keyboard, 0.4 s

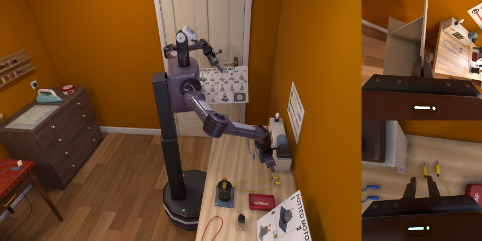R 411 1019 935, 33 94 -1, -2 -1 -100, 26. L 258 792 1840, 49 74 -47, -8 -50 -86, 3. Base. Camera 1095, -6 56 83, 99 11 0

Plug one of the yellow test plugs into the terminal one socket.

R> d4 f11 s3 L> x3
